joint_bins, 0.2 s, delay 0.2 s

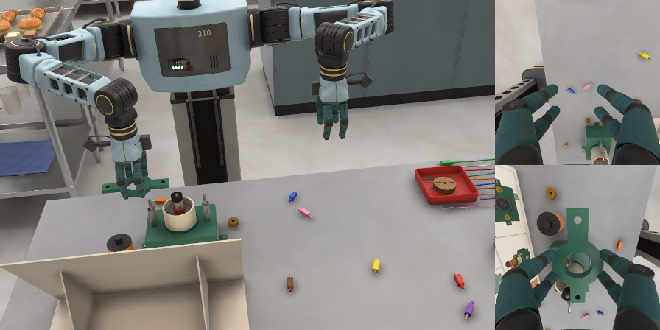R joints 105 38 -103 95 -79 85 55, 498 -152 184, 0 -1 -100, -100 -1 0, 61, tips 19 -38 131, 19 39 131, -19 39 131, -19 -38 131. L joints 114 75 -101 114 -79 98 39, 414 325 236, 0 0 -100, 100 0 0, 54, tips 19 35 131, 19 -35 131, -19 -35 131, -19 34 131. Torso joints 685. Base. Camera 1477 76 885, -82 3 -57, 8 99 -6

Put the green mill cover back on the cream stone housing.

122 107 128 110 126 125 131 105 128 128 128 128 128 128 128 128 128 128 128 128 128 128 128 128 128 128 128 124 128 128 128 128 128 128 128 128 128 128 128 128 128 128 128 128
